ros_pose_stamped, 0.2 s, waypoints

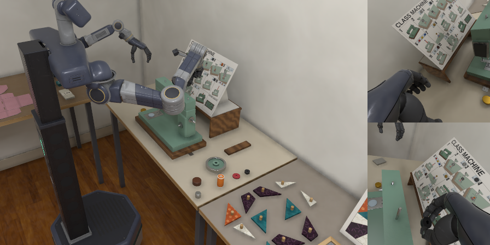R 549 -152 1090, -18 6 -98, 65 75 -8, 16, tips 16 33 124, 24 64 125, 6 64 124, -10 43 56, -22 41 51. L 504 300 1052, -3 -11 -99, -86 50 -3, 69, tips 15 -5 124, 21 -89 126, 4 -89 126, -13 -89 122, -27 -89 109. Base. Camera -303 -1429 1879, 45 70 -56, 84 -54 1
right_pose: {position: {x: 0.5488, y: -0.1524, z: 1.0899}, orientation: {x: -0.352, y: -0.931, z: 0.005, w: 0.097}}
right_gripper: {position: 0.0164}
right_thumb: {thumb_x: 0.0156, thumb_y: 0.0328, thumb_z: 0.1236}
right_index: {index_x: 0.0236, index_y: 0.0644, index_z: 0.1250}
right_middle: {middle_x: 0.0057, middle_y: 0.0641, middle_z: 0.1245}
right_ring: {ring_x: -0.0100, ring_y: 0.0429, ring_z: 0.0559}
right_little: {little_x: -0.0216, little_y: 0.0414, little_z: 0.0509}
left_pose: {position: {x: 0.5039, y: 0.2996, z: 1.0522}, orientation: {x: 0.498, y: -0.865, z: 0.040, w: 0.040}}
left_gripper: {position: 0.0689}
left_thumb: {thumb_x: 0.0150, thumb_y: -0.0048, thumb_z: 0.1244}
left_index: {index_x: 0.0209, index_y: -0.0887, index_z: 0.1258}
left_middle: {middle_x: 0.0038, middle_y: -0.0886, middle_z: 0.1256}
left_ring: {ring_x: -0.0127, ring_y: -0.0887, ring_z: 0.1219}
left_little: {little_x: -0.0274, little_y: -0.0889, little_z: 0.1089}
base: {forward: 0.0000, left: 0.0000, turn_left: 0.000}

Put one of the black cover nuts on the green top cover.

right_pose: {position: {x: 0.5479, y: -0.1289, z: 1.0897}, orientation: {x: -0.277, y: -0.957, z: -0.002, w: 0.084}}
right_gripper: {position: 0.0015}
right_thumb: {thumb_x: 0.0167, thumb_y: 0.0497, thumb_z: 0.1176}
right_index: {index_x: 0.0222, index_y: 0.0555, index_z: 0.1222}
right_middle: {middle_x: 0.0056, middle_y: 0.0554, middle_z: 0.1208}
right_ring: {ring_x: -0.0104, ring_y: 0.0425, ring_z: 0.0558}
right_little: {little_x: -0.0209, little_y: 0.0406, little_z: 0.0518}
left_pose: {position: {x: 0.5037, y: 0.2995, z: 1.0514}, orientation: {x: 0.498, y: -0.865, z: 0.040, w: 0.040}}
left_gripper: {position: 0.0687}
left_thumb: {thumb_x: 0.0150, thumb_y: -0.0051, thumb_z: 0.1244}
left_index: {index_x: 0.0209, index_y: -0.0890, index_z: 0.1258}
left_middle: {middle_x: 0.0038, middle_y: -0.0890, middle_z: 0.1256}
left_ring: {ring_x: -0.0126, ring_y: -0.0894, ring_z: 0.1218}
left_little: {little_x: -0.0274, little_y: -0.0882, little_z: 0.1089}
base: {forward: 0.0001, left: 0.0000, turn_left: 0.000}
